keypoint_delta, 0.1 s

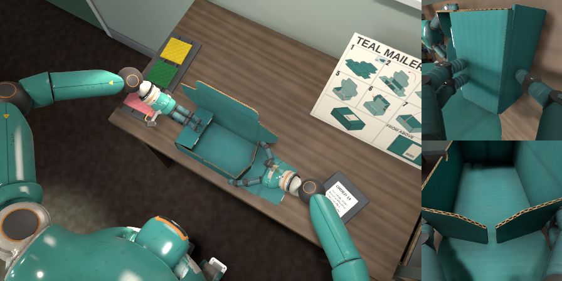R 25 1012 257, -75 43 50, 55 -1 83, 126, tips 0 -80 141, 12 78 143, -12 78 144. L -142 963 364, 65 68 -34, -57 73 37, 65, tips 0 41 146, 12 -41 146, -12 -40 147. Base. Camera 1042, -8 95 31, 100 8 0

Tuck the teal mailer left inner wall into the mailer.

R496501502503499499495500494t500522507i500483506m500474507 L511499491482512517496517506t500501500i500500500m500499500 B500500500
